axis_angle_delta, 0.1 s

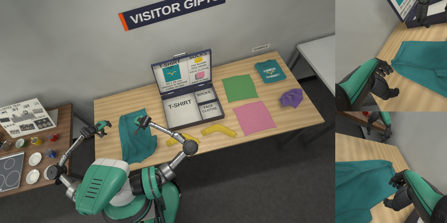R 509 -166 968, 0 1 -100, 77 64 1, 44, tips 15 18 124, 21 76 125, 4 76 125, -12 77 122, -28 79 109. L 554 97 972, 1 -1 -100, -84 54 -1, 50, tips 15 -14 125, 21 -79 125, 4 -80 125, -12 -80 121, -27 -82 109. Base. Camera -146 -447 2270, 48 4 -87, -21 -97 -16

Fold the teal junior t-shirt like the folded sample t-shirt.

right position: 2.4 -0.7 -0.6; rotation: -0.04 0.03 1.00 2.5; thumb: 0.0 0.0 0.0; index: 0.0 0.0 0.0; middle: 0.0 0.0 0.0; ring: 0.0 0.0 0.0; little: 0.0 0.0 0.0
left position: -3.0 -0.5 -0.4; rotation: 0.00 -0.01 -1.00 6.6; gripper: 5.0; thumb: 0.0 0.0 0.0; index: 0.0 0.0 0.0; middle: 0.0 0.0 0.0; ring: 0.0 0.0 0.0; little: 0.0 0.0 0.0
base: 0.0 0.0 0.0
